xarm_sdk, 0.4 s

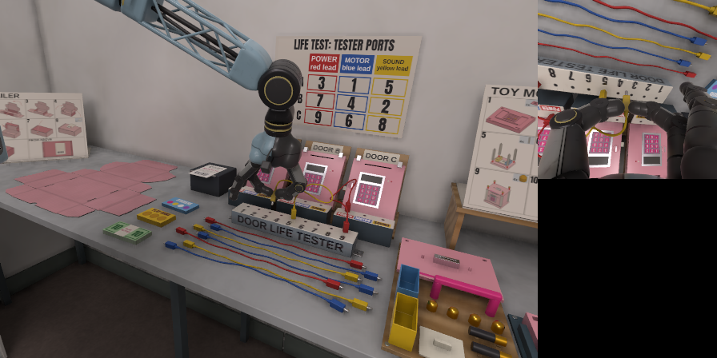R 586 477 110, 7 25 -97, -84 53 8, 5, tips 0 -16 158, 30 94 176, 0 12 160, -30 95 176. Base. Camera 375 -188 402, 27 90 -34, 96 -27 5
arm.set_servo_cartesian([586.4, 476.5, 109.5, 175.5, 14.3, -123.3])
arm.set_gripper_position(26)
arm.move_thumb(0.0, -16.5, 157.7)
arm.move_index(30.3, 94.0, 176.3)
arm.move_middle(0.0, 11.6, 159.9)
arm.move_ring(-30.3, 94.7, 176.3)
base.move(0.0, 0.0, 0.0)

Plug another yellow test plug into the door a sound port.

arm.set_servo_cartesian([597.0, 537.3, 129.4, 175.6, 31.7, -117.7])
arm.set_gripper_position(0)
arm.move_thumb(0.0, -2.1, 149.1)
arm.move_index(30.3, 93.8, 176.6)
arm.move_middle(0.0, -11.9, 144.4)
arm.move_ring(-30.3, 95.4, 176.2)
base.move(-0.1, 0.0, 0.0)
